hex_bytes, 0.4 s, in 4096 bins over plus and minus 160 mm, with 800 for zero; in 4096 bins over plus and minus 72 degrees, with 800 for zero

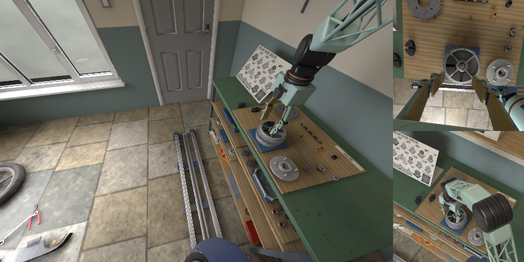R 380 496 465, 1 100 1, 15 1 -99, 90. Camera 647, 0 77 64, 100 0 0

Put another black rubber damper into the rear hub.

92C44A8217F47F9AF87CD
